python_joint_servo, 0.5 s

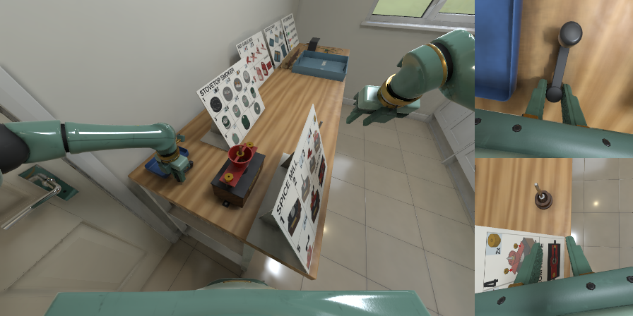R joints 88 66 -72 112 -146 106 24, 520 -362 1125, 46 -12 -88, -24 -97 1, 36. L joints 91 38 -113 90 109 -77 48, 481 227 885, -4 1 -100, -46 -89 1, 22. Torso joints 375. Base. Head 0 49. Camera 131 0 1408, 65 0 -76, 0 -100 0
right.servo_j([1.543, 1.156, -1.250, 1.949, -2.546, 1.844, 0.410])
right.gripper.move(0.036)
left.servo_j([1.580, 0.670, -1.979, 1.577, 1.899, -1.349, 0.829])
left.gripper.move(0.022)
torso.move(0.375)
base.move(0.000, 0.000, 0.000)
head.move(-0.005, 0.862)

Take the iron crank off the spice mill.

right.servo_j([1.543, 1.153, -1.251, 1.945, -2.547, 1.844, 0.409])
left.servo_j([1.550, 0.663, -1.978, 1.557, 1.869, -1.322, 0.818])
left.gripper.move(0.000)
head.move(-0.003, 0.860)
